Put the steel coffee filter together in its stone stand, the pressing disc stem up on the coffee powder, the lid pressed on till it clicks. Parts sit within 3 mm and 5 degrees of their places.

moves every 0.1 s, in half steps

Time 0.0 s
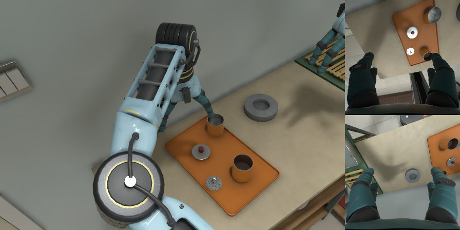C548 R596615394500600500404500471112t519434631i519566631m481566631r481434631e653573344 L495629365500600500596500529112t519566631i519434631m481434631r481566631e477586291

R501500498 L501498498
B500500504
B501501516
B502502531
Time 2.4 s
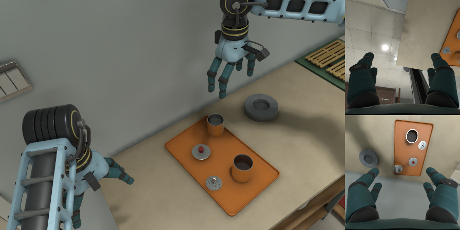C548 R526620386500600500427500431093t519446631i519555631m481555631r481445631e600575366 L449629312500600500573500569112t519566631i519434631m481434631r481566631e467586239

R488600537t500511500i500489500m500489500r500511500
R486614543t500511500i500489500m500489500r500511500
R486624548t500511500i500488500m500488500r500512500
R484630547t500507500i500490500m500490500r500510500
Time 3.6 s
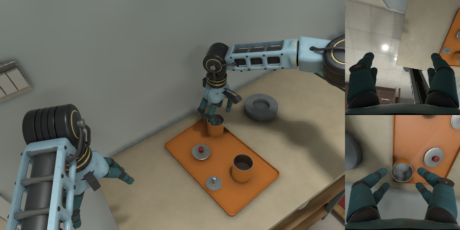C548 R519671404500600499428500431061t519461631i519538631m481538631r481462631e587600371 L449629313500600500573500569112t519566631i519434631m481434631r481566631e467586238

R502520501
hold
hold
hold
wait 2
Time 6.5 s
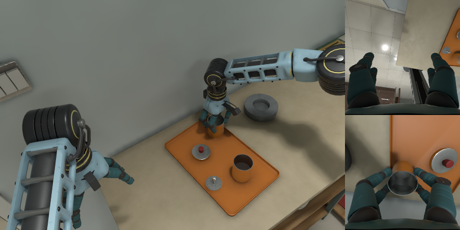C548 R519683404500600500427500431042t519472631i519529631m481530631r481471631e586606372 L449629313500600500573500569112t519566631i519434631m481434631r481566631e467586239

Rt500526490i500457480m500457480r500542481
Ri500459481
Rt500524491i500462482m500461482r500540482
Rt499522493i500464484m500463484r500537484
Rt499520493i500465485m500464485r500536485
Rt499520494i500466486m500466486r500535486
Rt499519494i500467487r500534487
hold
R503490499i500468487m500467487r500533487
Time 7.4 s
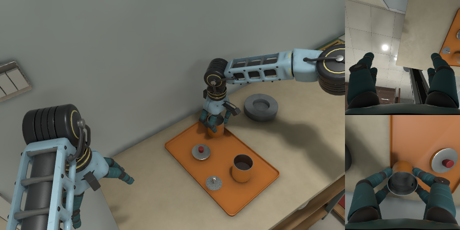C548 R519683404500600500427500431039t519473630i519527631m481528631r481471631e586606372 L449629313500600500573500569112t519566631i519434631m481434631r481566631e467586239

R503476499
R516460505r500534486
R537448517e528468508
R566450531
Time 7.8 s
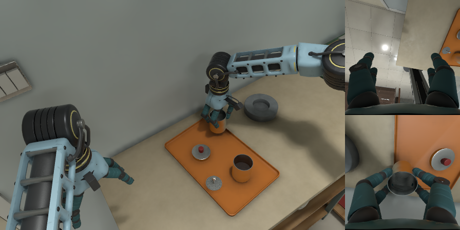C548 R522677406500600501427500431039t519473630i519527631m481528631r481471631e588603372 L449629313500600500573500569112t519566631i519434631m481434631r481566631e467586239

R591456547
R611464557498500499500
R620470561
R623474560
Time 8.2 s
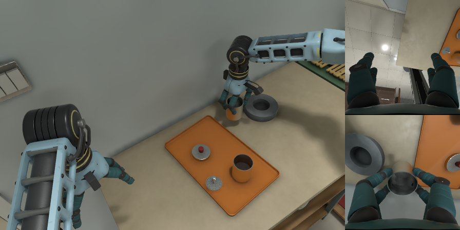C548 R539672415500600500427500431039t519473630i519527631m481528631r481471631e601599376 L449629313500600500573500569112t519566631i519434631m481434631r481566631e467586239

R625476561e583504511
R618482560e574510507
R608494553
R589508546
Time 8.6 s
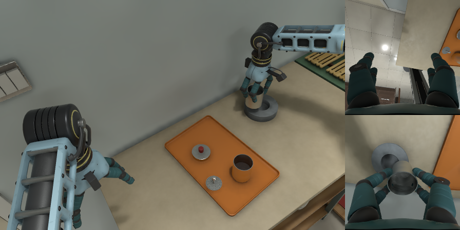C548 R557670425499600500427499431039t519473630i519527631m481528631r481471631e615599377 L449629313500600500573500569112t519566631i519434631m481434631r481566631e467586239

R568522535
R545530522
R527528510
R512520503
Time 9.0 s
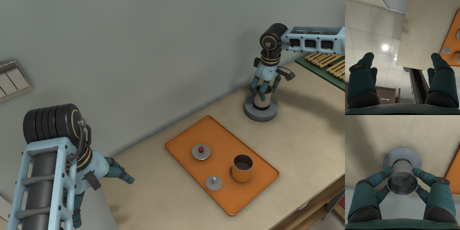C548 R564674429500600500428500431039t519473630i519527631m481528631r481471631e619602378 L449629313500600500573500569112t519566631i519434631m481434631r481566631e467586239

R506512499
hold
hold
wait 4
R498496496
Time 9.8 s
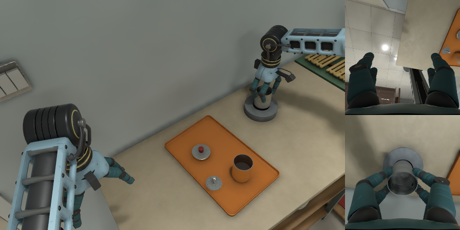C548 R564675429500600500427500431039t519473630i519527631m481528631r481471631e619603378 L449629313500600500573500569112t519566631i519434631m481434631r481566631e467586239

hold
hold
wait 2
R502500497
R500504496
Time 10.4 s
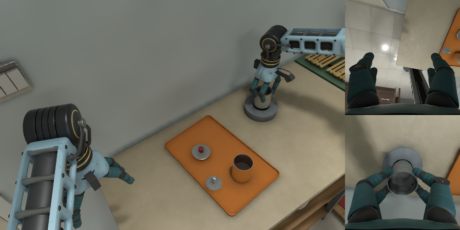C548 R564675429500600500427500431039t519473630i519527631m481528631r481471631e619603378 L449629313500600500573500569112t519566631i519434631m481434631r481566631e467586239

R500510496
R500512496
R500512496
R502512497502500501500
